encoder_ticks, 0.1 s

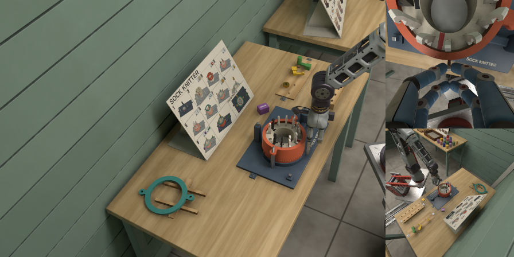R joints 19 3 139 0 38 92, 618 -106 111, 1 0 -100, -37 -93 0, 4, tips 18 -11 147, 18 9 147, -18 6 147, -18 -7 147. Torso joints 312. Camera 1029 940 1335, 2 -69 -72, -99 8 -10
2266,2079,3633,2051,2476,3096,4,18,-11,147,18,9,147,-18,6,147,-18,-7,147,312

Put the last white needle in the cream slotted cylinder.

2266,2079,3633,2051,2476,3096,0,18,12,135,18,-21,128,-18,-24,127,-18,22,128,312
